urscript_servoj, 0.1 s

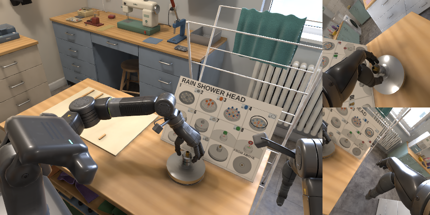R joints 110 49 -59 88 -100 96 -157, 557 -276 255, 0 0 -100, 97 24 0, 96, tips 15 -12 123, 21 106 124, 4 106 125, -13 107 122, -28 104 102. L joints 100 30 -78 82 100 -67 -18, 572 48 81, 1 0 -100, -36 93 0, 45, tips 15 -16 124, 24 -76 125, 6 -77 125, -10 -41 61, -22 -40 55. Torso joints 191. Base. Camera 61 -323 748, 57 58 -58, 73 -68 3
servoj([1.9125, 0.8583, -1.0234, 1.5324, -1.7455, 1.6766, -2.7476]) # right
rq_move(0) # right
set_thumb([0.015, -0.012, 0.123]) # right
set_index([0.021, 0.106, 0.124]) # right
set_middle([0.004, 0.106, 0.125]) # right
set_ring([-0.013, 0.107, 0.122]) # right
set_little([-0.028, 0.104, 0.102]) # right
servoj([1.7433, 0.5271, -1.3664, 1.4360, 1.7376, -1.1636, -0.3101]) # left
rq_move(134) # left
set_thumb([0.015, -0.016, 0.124]) # left
set_index([0.024, -0.076, 0.125]) # left
set_middle([0.006, -0.077, 0.125]) # left
set_ring([-0.010, -0.041, 0.061]) # left
set_little([-0.022, -0.040, 0.055]) # left
set_torso([0.191])
set_base([0.000, 0.000, 0.0000])

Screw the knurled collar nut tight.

servoj([1.9104, 0.8581, -1.0246, 1.5314, -1.7470, 1.6749, -2.7485]) # right
servoj([1.8221, 0.5658, -1.4839, 1.6056, 1.4799, -1.0817, 0.2945]) # left
rq_move(133) # left
set_index([0.024, -0.077, 0.125]) # left
set_middle([0.006, -0.078, 0.125]) # left
set_ring([-0.010, -0.041, 0.063]) # left
set_little([-0.022, -0.040, 0.057]) # left
set_base([0.000, 0.000, -0.0001])
